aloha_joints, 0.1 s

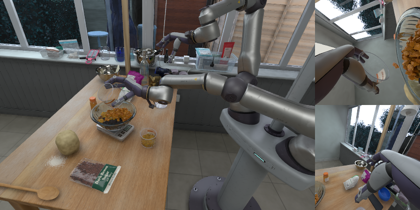R joints -1 -10 121 89 -62 -56, 376 -459 385, 47 -28 -84, 14 -91 39, 106, tips 16 -12 136, 28 115 137, 5 116 138, -18 116 134. L joints -48 87 36 34 -28 -109, 686 -353 237, 97 0 -25, -10 92 -38, 94, tips 16 5 138, 28 -110 138, 6 -102 138, -16 -100 134. Camera 755 356 651, -33 -76 -56, -93 37 5
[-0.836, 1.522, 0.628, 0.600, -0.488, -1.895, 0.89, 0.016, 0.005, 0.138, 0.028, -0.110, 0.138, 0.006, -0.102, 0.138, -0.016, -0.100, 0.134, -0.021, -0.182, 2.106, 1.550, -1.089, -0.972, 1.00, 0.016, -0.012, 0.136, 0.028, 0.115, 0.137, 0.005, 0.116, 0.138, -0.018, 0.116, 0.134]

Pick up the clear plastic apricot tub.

[-0.842, 1.530, 0.610, 0.637, -0.485, -1.983, 0.75, 0.017, -0.012, 0.141, 0.027, -0.100, 0.141, 0.005, -0.094, 0.137, -0.017, -0.101, 0.134, -0.020, -0.182, 2.106, 1.550, -1.089, -0.972, 1.00, 0.016, -0.012, 0.136, 0.028, 0.115, 0.137, 0.005, 0.116, 0.138, -0.018, 0.116, 0.134]
